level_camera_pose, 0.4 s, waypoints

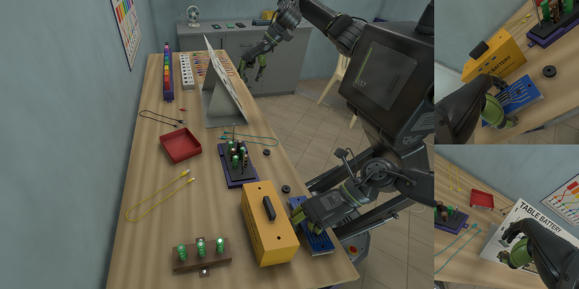R 128 353 768, 2 100 -2, -100 2 2, 27, tips 15 26 124, 24 67 125, 6 67 125, -10 40 66, -21 39 59. L 247 551 292, -1 100 0, 98 1 19, 66, tips 14 -6 124, 24 -87 125, 6 -87 126, -10 -42 57, -22 -38 54. Base. Camera 566, 0 67 74, 100 0 0
R532588442502600498400502502027t500500500i500500500m500500500r500500500l500500500 L562638323499600500598501519066t500500500i500500500m500500500r500500500l500500500 B500500500

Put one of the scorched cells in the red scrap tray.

R528593412502600498404502528027l500500499 L562627322499600500598501519075t501505500i500494500m500496500r500502506l501499504
